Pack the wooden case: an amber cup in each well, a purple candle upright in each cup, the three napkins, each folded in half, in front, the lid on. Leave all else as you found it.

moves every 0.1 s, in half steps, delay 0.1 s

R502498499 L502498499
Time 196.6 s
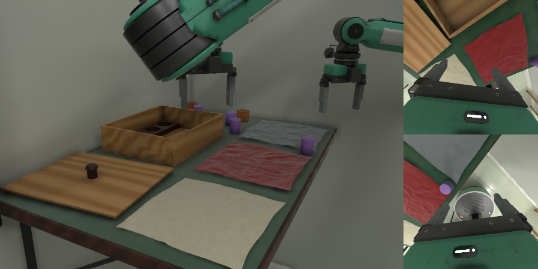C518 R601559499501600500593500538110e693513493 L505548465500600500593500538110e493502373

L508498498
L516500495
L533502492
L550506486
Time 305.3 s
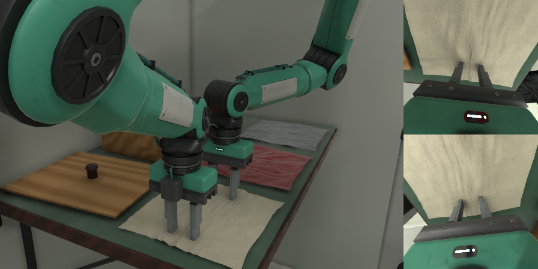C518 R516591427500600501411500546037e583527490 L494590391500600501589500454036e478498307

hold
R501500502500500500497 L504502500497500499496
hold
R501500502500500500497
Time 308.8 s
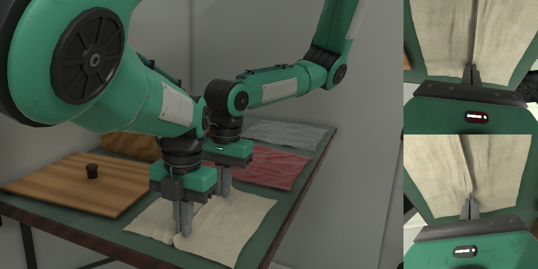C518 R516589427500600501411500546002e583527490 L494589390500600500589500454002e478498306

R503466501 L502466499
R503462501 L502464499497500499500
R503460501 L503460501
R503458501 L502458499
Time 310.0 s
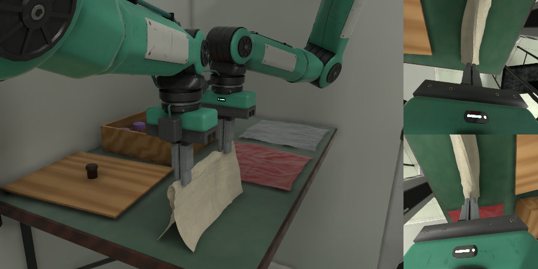C518 R515561429500600500411500546002e579526493 L493561392500600500589499454002e472490303

R498472515 L498472515
R499482510 L499482510
R500490504
L503496501
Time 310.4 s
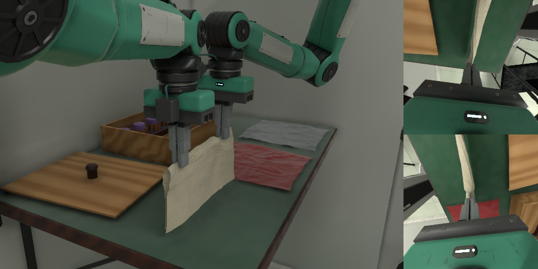C518 R514557431500600500411500546002e578525494 L493557394501600499589499454002e471491305

hold
hold
hold
hold
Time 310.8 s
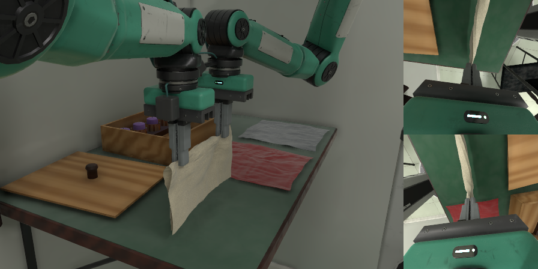C518 R514557431500600500411500546002e578525494 L493557394501600499589499454002e471491305

hold
hold
hold
hold
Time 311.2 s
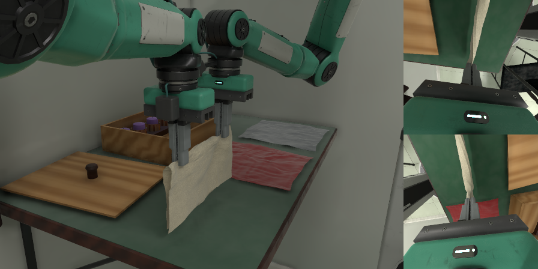C518 R514557431500600500411500546002e578525494 L493557394501600499589499454002e471491305

hold
hold
hold
hold
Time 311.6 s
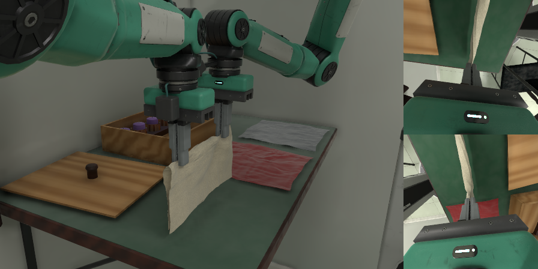C518 R514557431500600500411500546002e578525494 L493557394501600499589499454002e471491305

hold
R505498509 L502496508
R504496518 L503494517
R505492532 L504492530
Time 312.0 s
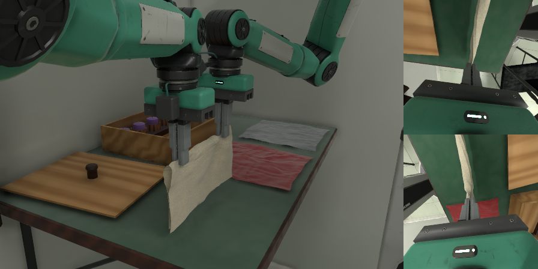C518 R514557432500600500411500546002e579525495 L493556396501600500589499454002e471492307

R506490545 L505488544
R506486560 L505486558e491534559
R507484569 L507484569
R507484573 L507482573
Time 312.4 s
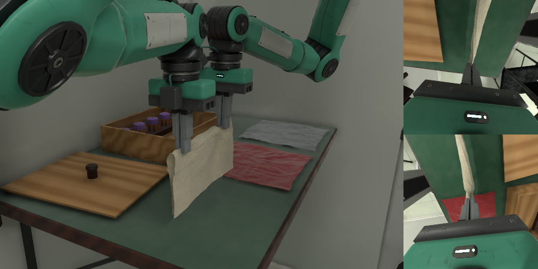C518 R515554446500600500411500546002e582522504 L494553409501600499589499454002e470500318

R510484574 L509482572501500502500
R510482574 L509480572
R507482573 L509480572
R507482573 L507482573
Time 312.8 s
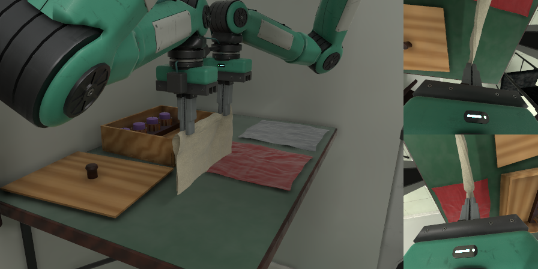C518 R516551460500600500411500546002e588517515 L495550423500600500589500454002e469507335

R509484572 L506482571
R510484574 L507482573
R507484573 L508482570
R505482574 L508482570
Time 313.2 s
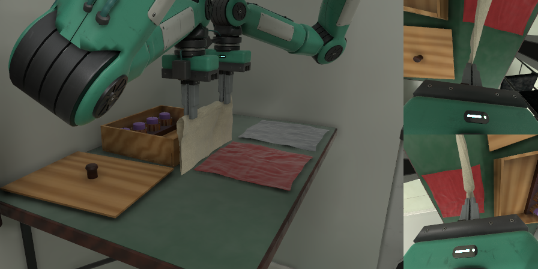C518 R517547476500600500411500546002e594511525 L496547439500600500589500454002e469511352

R504482572 L505482570501500502500e486494581
R502484569 L501482567e473480579
R498484567 L498484567e467470576
R496484566 L495484564e469468573
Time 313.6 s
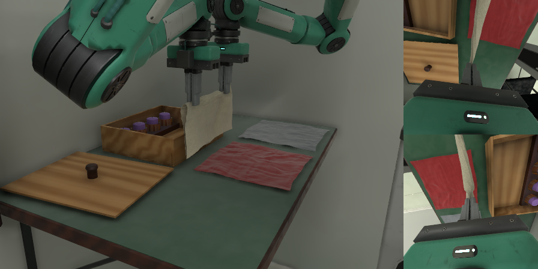C518 R517544491500600500411500546002e598505533 L496543454500600500589500454002e465508369

R495484564 L492484564e482474567
R494484562 L492486561
R492484561 L491486559
R491486562 L490484560
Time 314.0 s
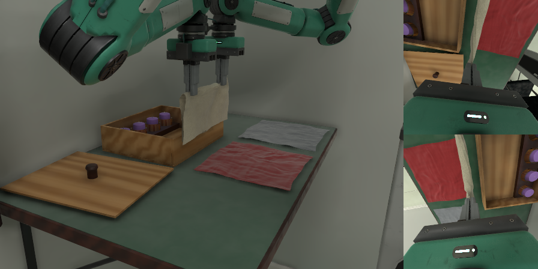C518 R516541505500600500411500546002e601499539 L494540468500600500589500454002e463504383

R489486558 L488486557
R486488553 L483488553
R480490545 L478492544
R475492536 L472494535
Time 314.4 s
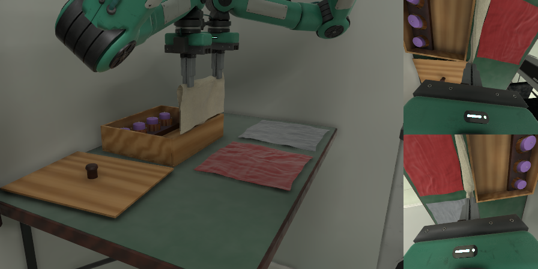C518 R511539518500600500411500546002e601495543 L490538481500600500589500454002e464501393

R471496529 L470498528
R474498523 L471498522
R478498518 L477498516
R486496511 L485498509
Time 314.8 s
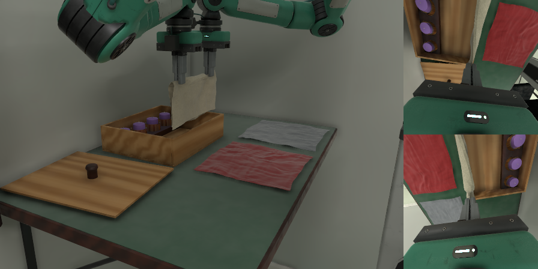C518 R506539523500600500411500546002e596494543 L485538486500600500589500454002e463498397

R491498505 L489498505
hold
R499498498
hold
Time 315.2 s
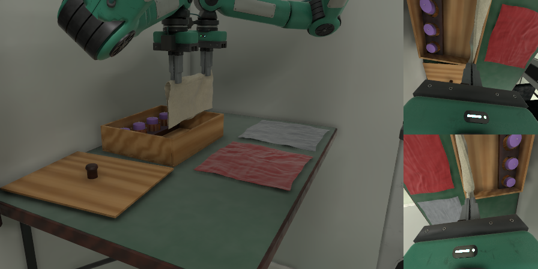C518 R505539524500600500411500546002e595494543 L484537487500600500589500454002e463498397

hold
hold
hold
hold
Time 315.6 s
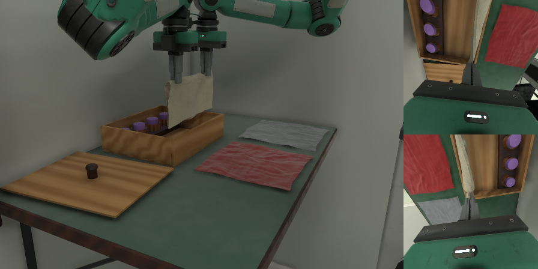C518 R505539524500600500411500546002e595494543 L484537487500600500589500454002e463498397

hold
R501504497 L501506497
R502514496 L502516496
R502530496 L504530495
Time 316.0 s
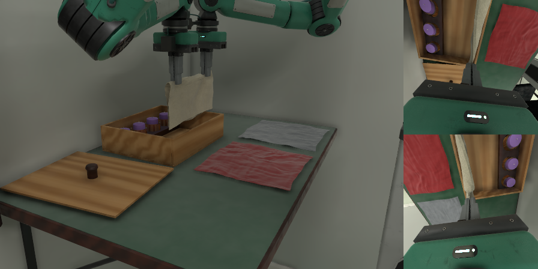C518 R505540524500600500411500546002e595494543 L484539487500600500589500454002e463498397

R502540496 L505542492498502501500
R504548495 L506550491
R506546494502500499500 L506548494
R508544493 L506546494
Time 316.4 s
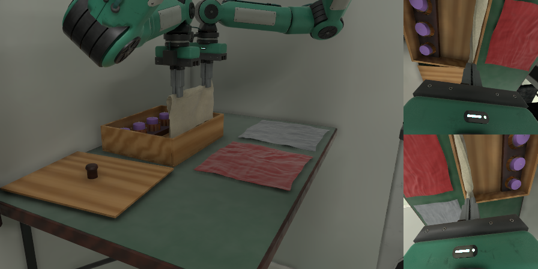C518 R506550523500600500411500546002e597497541 L485549486500600499588500453002e466501396

R504542495 L506542494
R500538500 L501536497
R492530502 L492530502
R485526507 L484526505
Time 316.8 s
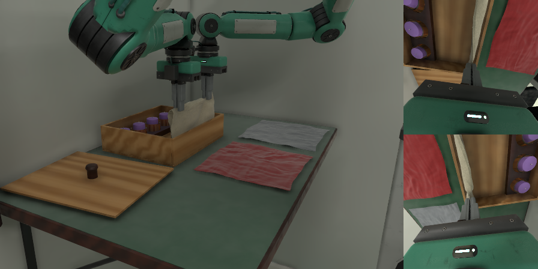C518 R506559523501600500411500546002e597499539 L485558486500600499588500453002e468503395

R480522510 L479524508
R477520509 L477522509
R476520510 L477522509
R478520511 L477520509
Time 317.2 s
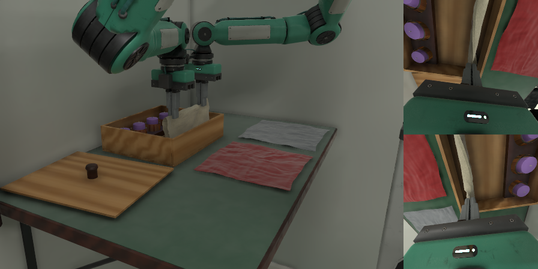C518 R501564526501600500411501546002e592501537 L480563489500600499588500453002e468503397

R480520510 L477520509
R480520510 L479520508
R479518508 L481518507
R485514507 L485514507
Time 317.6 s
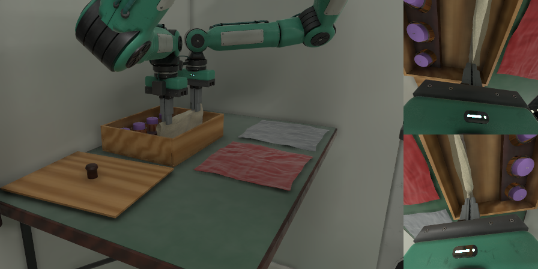C518 R496569528501600500411501546002e588502536 L475568491500600499588500453002e469502399

R490508503 L490508503
hold
hold
hold
hold
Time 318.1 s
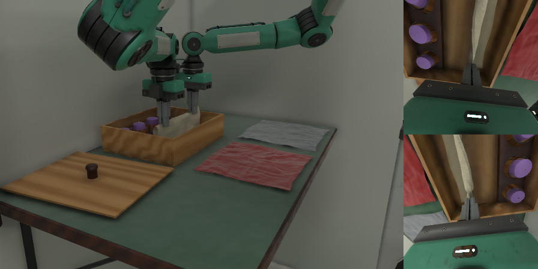C518 R495570529500600500411500546002e586502535 L474569492500600499588500453002e469502400

hold
hold
L500498496
R500498496 L499498494
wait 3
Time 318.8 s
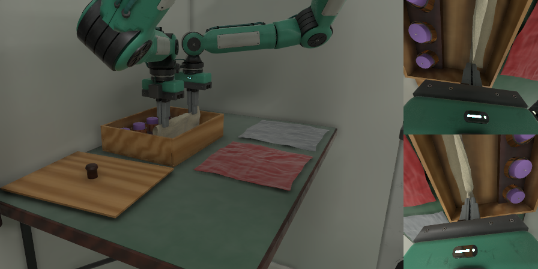C518 R495570528500600500411500546002e586502535 L474569491500600499588500453002e469502399

hold
R497502502 L497502499
R493506504 L492506502
R487512506 L486514504
R482518509 L481518507
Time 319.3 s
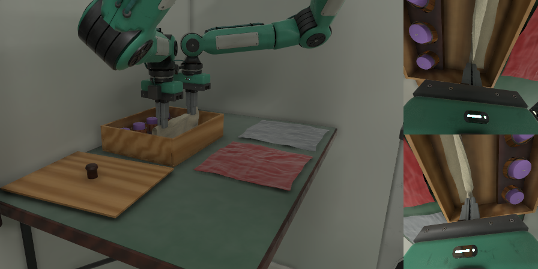C518 R493572530500600500411500546002e584502535 L472571492500600499588500453002e469502401

R480522510 L480522510502500499500
R478522511 L478522511
R479520512 L478522511
R478520511 L478520511501498502500
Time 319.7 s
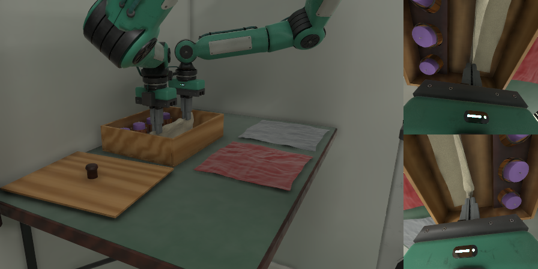C518 R489577532501600500411501546002e579503533 L468576495501600500588499453002e471501404

R480522510 L480522510
R482520509 L481520507
R482518509 L483520506
R484518508 L484518505
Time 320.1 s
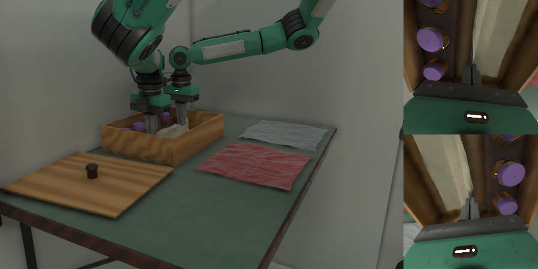C518 R484582535501600500411500546002e574504530 L463581497500600500589500454002e473500408

R487518506 L486516504
R487516506 L486516504
R490512503 L490512503
R494506501 L494508501
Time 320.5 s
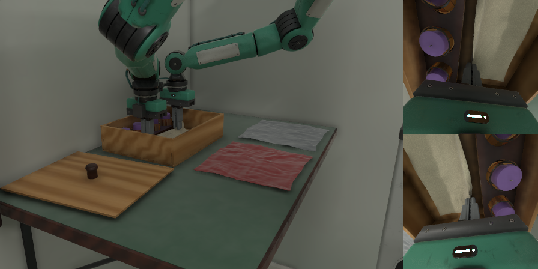C518 R481586536501600500411501546002e570504529 L461585499500600500589500454002e475499412

R497500499 L497502499
R499498498
hold
hold
R502498499498500501522 L500498496500500500522
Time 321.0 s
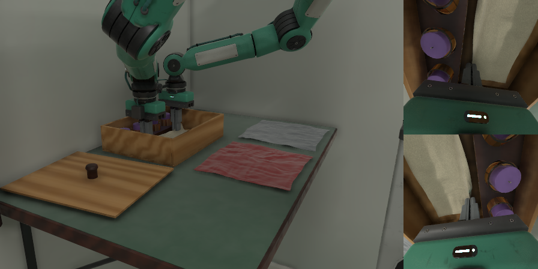C518 R481587536500600500411500546002e569504528 L460586499500600500589500454002e475499412

hold
hold
hold
hold
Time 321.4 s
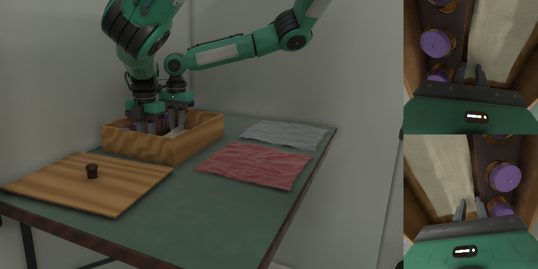C518 R481587537500600499411500546024e570504528 L460586499500600500589500454024e475499412

hold
R501492497 L502492499
R500484496 L502484499
R499474498503500501500 L501474497
R501466497503500501503 L501466497502500499503
R503458493 L502460496
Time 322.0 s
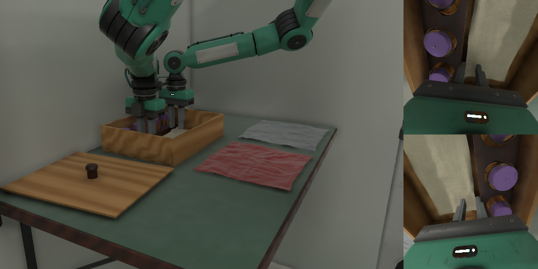C518 R481583537500600500411500546025e571503530 L460582499500600500589500454024e473499410

R506454491500500500505 L508456493500500500506
R514452489 L514452489e476492484
R521450485500500500506 L518450484500500500507
R524450481 L524450481
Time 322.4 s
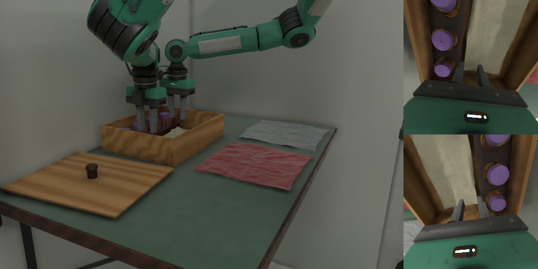C518 R483574535500600500411499546038e575502533 L462573498500600501589500454038e468498406

R524454481 L524454481
R519466486 L519466486
R511478491 L511478491
R507490496 L506490494
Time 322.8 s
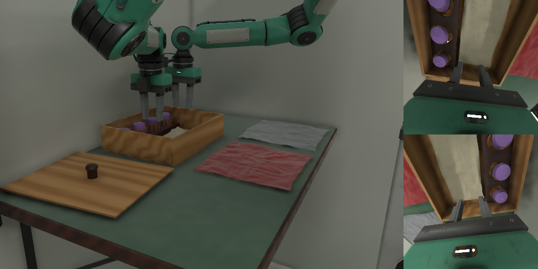C518 R487565532499600501411499546038e580501536 L467564495500600501589500454038e466498402

R502496496500500500503 L501496497500500500503
L501498497
hold
hold
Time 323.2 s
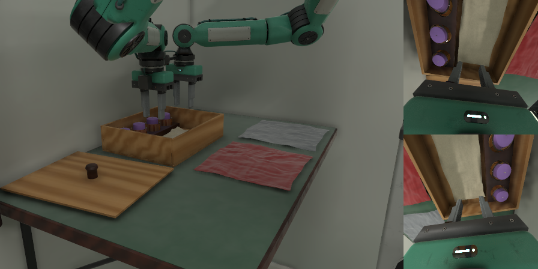C518 R488565532500600501411499546041e580501536 L467564495500600501589500454041e466498402

hold
R509498492 L509498492
R521498485 L521498485
R540498473 L541500471
R556498461500500500503 L558500460500502500503
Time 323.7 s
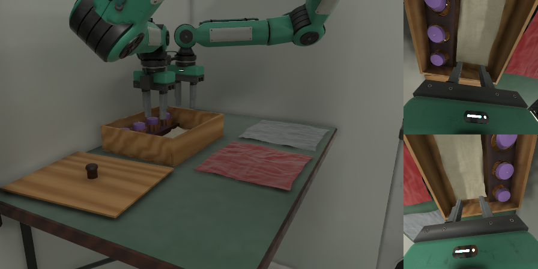C518 R490565530500600501411499546041e584501536 L469564493500600501589500454041e466500399

R570500453 L571498455
R575500450499500498500 L573498451499500498505
R578500448 L577500449
R577500449499500498504 L577502449
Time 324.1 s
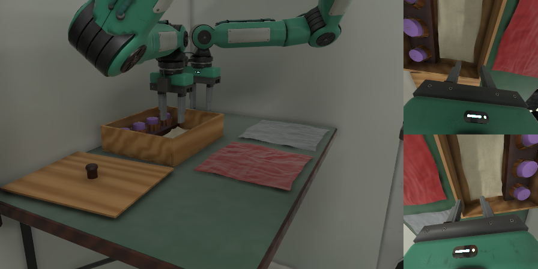C518 R505565520500600500411500546044e598502536 L485564484500600500588500453046e469506391

R577502449 L576504452
R575506450 L573506451
R572512449 L573512451
R568518454 L570518453
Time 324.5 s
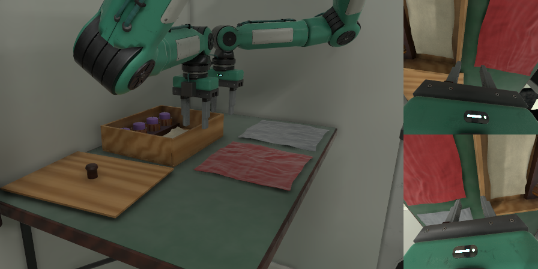C518 R522566510500600500411500546048e611501536 L501565474500600500589500453046e473512384

R568524454 L568522454
R566526458 L565524456e521518480
R564528459 L564528459
R560530461 L560530461
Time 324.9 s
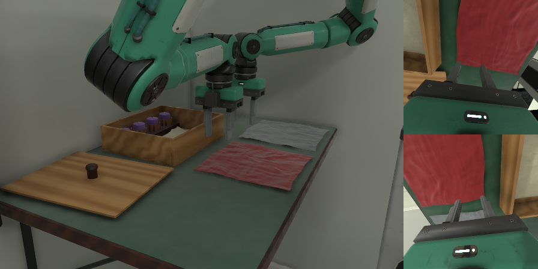C518 R536571501500600500411500546048e622500534 L515570465500600500588500453046e478516379

R552534466 L550536467
R542538472 L540538473
R530540480 L530538480
R521536485 L521536485
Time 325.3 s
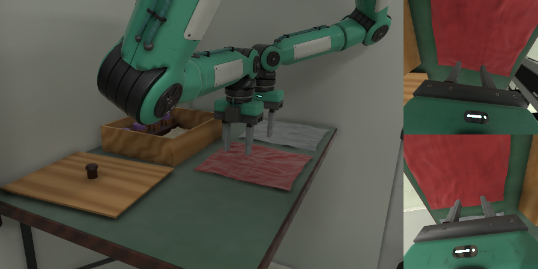C518 R546579495500600500411500546048e628500531 L525578459500600500588500453046e484520376

R514526489 L514526492
R510516494 L510516494
hold
L501500497
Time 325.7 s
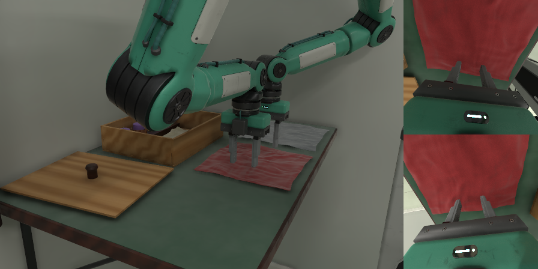C518 R549584493500600500411500546048e629501530 L528584457500600500588500453046e486521375

hold
hold
R501502497 L501502497
R501506497 L501506497
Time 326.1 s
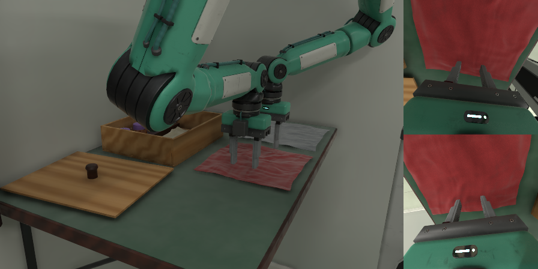C518 R549584493500600500411501546048e629501529 L528584457500600500588500453046e486521375

R501514497 L501512497
R499518498 L501516497
R499518498501502502500 L501520497
R499518498 L502518499501500502500
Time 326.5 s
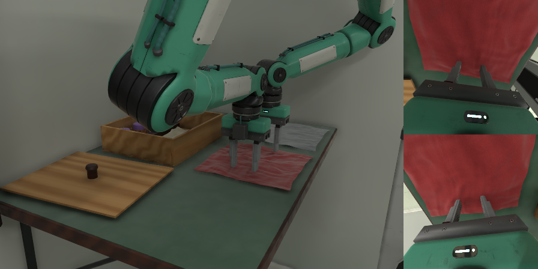C518 R549588493500600500411500546048e628502528 L528587457500600500589500453046e487521375

R501514497 L502514499
R499508498 L501510497
hold
hold
